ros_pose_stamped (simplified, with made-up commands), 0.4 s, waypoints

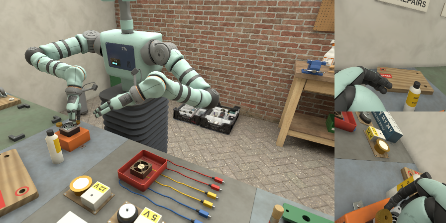R 428 34 100, -1 -1 -100, 87 49 -1, 16, tips 11 19 104, 15 58 105, 6 37 53. L 434 227 219, 1 -82 -58, -100 -1 0, 73, tips 13 4 105, 18 -82 106, 4 -82 105. Base. Camera 889 740 544, -78 -44 -45, -50 86 3
right_pose: {position: {x: 0.4284, y: 0.0336, z: 0.1004}, orientation: {x: -0.503, y: -0.864, z: 0.008, w: 0.002}}
right_gripper: {position: 0.0159}
right_thumb: {thumb_x: 0.0109, thumb_y: 0.0192, thumb_z: 0.1036}
right_index: {index_x: 0.0150, index_y: 0.0581, index_z: 0.1047}
right_middle: {middle_x: 0.0055, middle_y: 0.0374, middle_z: 0.0529}
left_pose: {position: {x: 0.4344, y: 0.2274, z: 0.2186}, orientation: {x: 0.632, y: -0.623, z: 0.326, w: 0.324}}
left_gripper: {position: 0.0731}
left_thumb: {thumb_x: 0.0126, thumb_y: 0.0038, thumb_z: 0.1048}
left_index: {index_x: 0.0176, index_y: -0.0816, index_z: 0.1057}
left_middle: {middle_x: 0.0035, middle_y: -0.0822, middle_z: 0.1049}
base: {forward: 0.0000, left: 0.0000, turn_left: 0.000}

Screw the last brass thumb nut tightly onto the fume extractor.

right_pose: {position: {x: 0.4289, y: 0.0334, z: 0.0999}, orientation: {x: -0.090, y: -0.996, z: 0.008, w: 0.001}}
right_gripper: {position: 0.0173}
right_thumb: {thumb_x: 0.0118, thumb_y: 0.0179, thumb_z: 0.1045}
right_index: {index_x: 0.0126, index_y: 0.0599, index_z: 0.1057}
right_middle: {middle_x: 0.0055, middle_y: 0.0364, middle_z: 0.0589}
left_pose: {position: {x: 0.4346, y: 0.2278, z: 0.2184}, orientation: {x: 0.633, y: -0.623, z: 0.326, w: 0.324}}
left_thumb: {thumb_x: 0.0127, thumb_y: 0.0038, thumb_z: 0.1048}
left_index: {index_x: 0.0176, index_y: -0.0823, index_z: 0.1052}
left_middle: {middle_x: 0.0036, middle_y: -0.0820, middle_z: 0.1049}
base: {forward: -0.0001, left: -0.0001, turn_left: 0.000}
